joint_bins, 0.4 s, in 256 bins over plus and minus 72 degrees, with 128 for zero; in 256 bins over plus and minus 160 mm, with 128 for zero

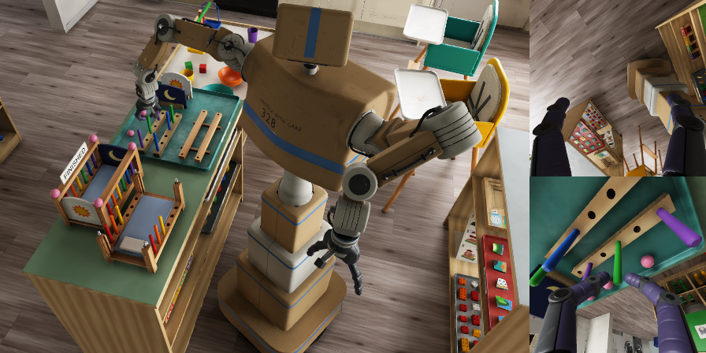R joints 53 87 -111 77 -36 -11 99, 128 -723 124, -8 -33 -94, 97 -23 -1, 19, tips 0 -18 145, 0 17 146. L joints -18 146 15 119 -48 37 -118, 325 372 455, 0 0 -100, 0 -100 0, 126, tips 0 75 146, 0 -74 147. Torso joints 697. Base. Camera 861 604 1439, -49 -43 -76, -69 72 4

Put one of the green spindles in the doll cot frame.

126 126 127 126 131 129 129 25 128 131 128 128 125 129 128 128 128 128 128 128 128 255 128 128 128 128 128 128 128 128 128 128
